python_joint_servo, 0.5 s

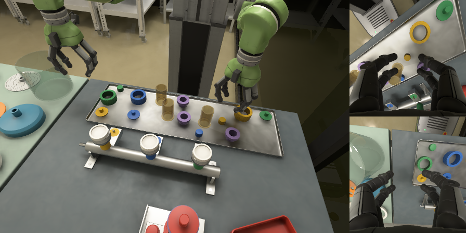R joints 15 -25 72 64 124 144 8, 442 -291 146, 0 0 -100, -19 98 0, 60, tips 18 -38 146, 18 38 146, -18 38 147, -18 -38 146. L joints 2 -33 54 89 125 141 4, 384 210 100, 0 0 -100, 49 87 0, 44, tips 19 30 147, 18 -30 146, -18 -30 146, -18 30 146. Torso joints 840. Base. Camera 852 132 518, -63 -14 -76, -27 96 4
right.servo_j([0.256, -0.445, 1.254, 1.121, 2.156, 2.506, 0.137])
right.gripper.move(0.060)
right.move_thumb(0.018, -0.038, 0.146)
right.move_index(0.018, 0.038, 0.146)
right.move_middle(-0.018, 0.038, 0.147)
right.move_ring(-0.018, -0.038, 0.146)
left.servo_j([0.041, -0.580, 0.948, 1.551, 2.181, 2.469, 0.062])
left.gripper.move(0.044)
left.move_thumb(0.019, 0.030, 0.147)
left.move_index(0.018, -0.030, 0.146)
left.move_middle(-0.018, -0.030, 0.146)
left.move_ring(-0.018, 0.030, 0.146)
torso.move(0.840)
base.move(0.000, 0.000, 0.000)

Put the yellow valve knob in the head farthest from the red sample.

right.gripper.move(0.061)
right.move_ring(-0.018, -0.039, 0.146)
left.servo_j([0.037, -0.490, 0.730, 1.549, 2.342, 2.235, 0.228])
left.gripper.move(0.033)
left.move_thumb(0.019, 0.024, 0.147)
left.move_index(0.018, -0.025, 0.146)
left.move_middle(-0.018, -0.026, 0.146)
left.move_ring(-0.018, 0.025, 0.146)
